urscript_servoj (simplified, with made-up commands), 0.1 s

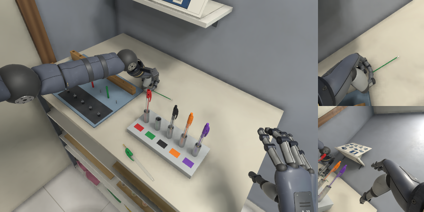R joints 11 61 -39 94 25 38 30, 541 -253 181, 67 61 -42, 31 28 91, 96, tips 15 -12 123, 21 106 124, 4 106 125, -13 107 122, -28 104 102. L joints 42 13 -31 51 22 -48 23, 708 185 -5, 2 -12 -99, -100 -6 -1, 0, tips 18 -38 106, 20 -51 107, 6 -43 70, -10 -40 63, -21 -39 56. Torso joints 817. Base. Camera 214 -182 553, 58 38 -72, 61 -79 8
right: servoj([0.1864, 1.0568, -0.6727, 1.6332, 0.4438, 0.6628, 0.5261])
right: rq_move(0)
right: set_thumb([0.015, -0.012, 0.123])
right: set_index([0.021, 0.106, 0.124])
right: set_middle([0.004, 0.106, 0.125])
right: set_ring([-0.013, 0.107, 0.122])
right: set_little([-0.028, 0.104, 0.102])
left: servoj([0.7322, 0.2197, -0.5408, 0.8870, 0.3820, -0.8365, 0.4052])
left: rq_move(255)
left: set_thumb([0.018, -0.038, 0.106])
left: set_index([0.020, -0.051, 0.107])
left: set_middle([0.006, -0.043, 0.070])
left: set_ring([-0.010, -0.040, 0.063])
left: set_little([-0.021, -0.039, 0.056])
set_torso([0.817])
set_base([0.000, 0.000, 0.0000])

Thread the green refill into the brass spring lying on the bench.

right: servoj([0.1883, 1.0561, -0.6738, 1.6322, 0.4430, 0.6619, 0.5273])
left: servoj([0.7320, 0.2182, -0.5415, 0.8800, 0.3829, -0.8353, 0.4038])
left: set_thumb([0.018, -0.041, 0.105])
left: set_index([0.020, -0.048, 0.106])
left: set_middle([0.006, -0.043, 0.068])
left: set_ring([-0.010, -0.040, 0.060])
left: set_little([-0.020, -0.040, 0.055])
